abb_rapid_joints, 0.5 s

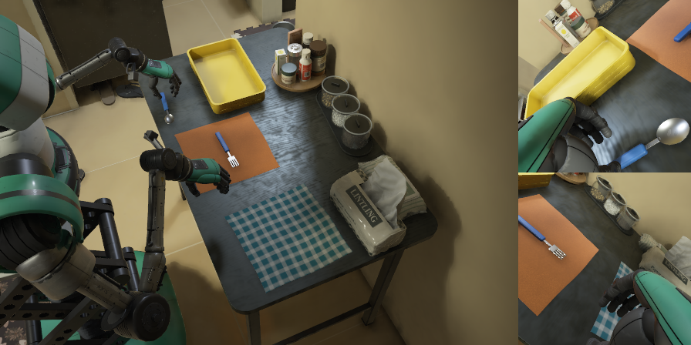R joints 30 25 -50 129 8 -97 48, 405 -25 110, 0 0 -100, 99 15 0, 42, tips 15 18 124, 21 75 125, 4 76 125, -12 76 122, -28 78 109. L joints -14 34 28 113 48 -67 -12, 408 441 38, 0 0 -100, -100 6 0, 31, tips 15 -24 124, 21 -70 125, 4 -70 126, -12 -70 122, -27 -72 109. Torso joints 242. Base. Camera 278 -775 1127, 21 58 -79, 93 -37 -2
T_ROB_R: MoveAbsJ [30.4,24.6,-49.9,128.6,7.7,-96.8,48.3], vmax, fine, tool0;
T_ROB_R: g_MoveTo 42.1;
T_ROB_R: Set_thumb [15.0,18.4,124.3];
T_ROB_R: Set_index [21.0,74.8,125.4];
T_ROB_R: Set_middle [4.1,76.0,124.9];
T_ROB_R: Set_ring [-12.4,76.1,121.8];
T_ROB_R: Set_little [-27.6,78.2,109.2];
T_ROB_L: MoveAbsJ [-14.0,34.3,27.5,112.6,47.7,-66.7,-12.0], vmax, fine, tool0;
T_ROB_L: g_MoveTo 31.4;
T_ROB_L: Set_thumb [15.0,-23.5,124.4];
T_ROB_L: Set_index [21.2,-69.8,125.3];
T_ROB_L: Set_middle [4.3,-70.0,125.8];
T_ROB_L: Set_ring [-12.2,-70.1,121.7];
T_ROB_L: Set_little [-27.2,-71.9,109.4];
Set_torso [241.7];
Set_base [0.0,0.0,0.0];

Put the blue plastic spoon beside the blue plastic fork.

T_ROB_R: g_MoveTo 41.8;
T_ROB_R: Set_thumb [15.3,18.1,124.0];
T_ROB_R: Set_index [20.9,75.0,125.5];
T_ROB_R: Set_middle [4.0,76.3,125.4];
T_ROB_R: Set_ring [-12.4,75.9,121.7];
T_ROB_R: Set_little [-27.6,78.1,109.2];
T_ROB_L: MoveAbsJ [-16.6,32.2,27.2,112.9,47.0,-64.0,-13.6], vmax, fine, tool0;
T_ROB_L: g_MoveTo 31.2;
T_ROB_L: Set_thumb [15.1,-23.0,124.3];
T_ROB_L: Set_index [21.2,-69.3,125.2];
T_ROB_L: Set_ring [-12.2,-70.2,121.7];
T_ROB_L: Set_little [-27.2,-72.0,109.4];
Set_base [0.0,-0.1,0.0];
